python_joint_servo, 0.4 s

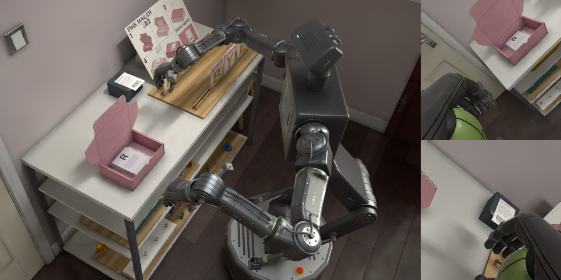R joints 82 49 -78 103 50 -91 80, 552 -258 950, 0 0 -100, 88 -48 0, 39, tips 15 20 124, 21 73 126, 4 74 126, -12 74 122, -27 76 109. L joints 66 78 -40 100 102 -82 -18, 441 377 1060, 0 -1 -100, -76 65 0, 39, tips 15 -20 124, 21 -74 125, 4 -74 126, -12 -75 122, -27 -77 109. Torso joints 381. Base. Camera 393 1152 2221, -2 -67 -75, -100 -1 4
right.servo_j([1.433, 0.851, -1.364, 1.800, 0.868, -1.580, 1.388])
right.gripper.move(0.039)
right.move_thumb(0.015, 0.020, 0.124)
right.move_index(0.021, 0.073, 0.126)
right.move_middle(0.004, 0.074, 0.126)
right.move_ring(-0.012, 0.074, 0.122)
right.move_little(-0.027, 0.076, 0.109)
left.servo_j([1.159, 1.361, -0.699, 1.749, 1.784, -1.434, -0.314])
left.gripper.move(0.039)
left.move_thumb(0.015, -0.020, 0.124)
left.move_index(0.021, -0.074, 0.125)
left.move_middle(0.004, -0.074, 0.126)
left.move_ring(-0.012, -0.075, 0.122)
left.move_little(-0.027, -0.077, 0.109)
torso.move(0.381)
base.move(0.000, 0.000, 0.000)

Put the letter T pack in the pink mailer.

right.servo_j([1.407, 1.112, -1.330, 1.822, 0.925, -1.436, 1.203])
right.move_middle(0.004, 0.073, 0.126)
right.move_ring(-0.012, 0.075, 0.122)
left.servo_j([1.161, 1.359, -0.698, 1.748, 1.783, -1.436, -0.314])
left.gripper.move(0.040)
left.move_thumb(0.015, -0.019, 0.124)
left.move_index(0.021, -0.073, 0.125)
left.move_ring(-0.012, -0.076, 0.122)
